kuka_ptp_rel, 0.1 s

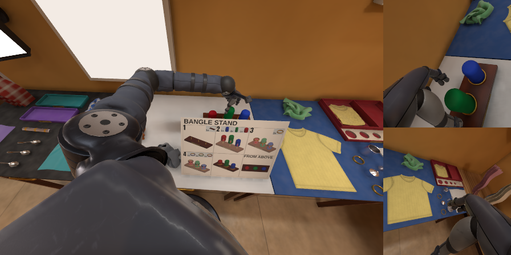R joints 64 64 -29 114 -111 99 -146, 503 -346 1181, 0 0 -100, 100 0 0, 96, tips 15 -12 123, 21 106 124, 4 106 125, -13 107 122, -28 104 102. L joints 65 50 -78 96 43 -61 56, 616 250 911, 0 0 -100, -100 -3 0, 80, tips 15 1 125, 23 -94 126, 6 -94 126, -10 -41 65, -22 -39 59. Torso joints 733. Base. Head 45 55. Camera 101 51 1433, 41 40 -82, 71 -71 0

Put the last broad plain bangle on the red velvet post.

L: PTP_REL {A1 0.52, A2 1.77, A3 0.63, A4 1.68, A5 1.19, A6 -0.67, A7 -0.70}
L: GRIP(80.5)
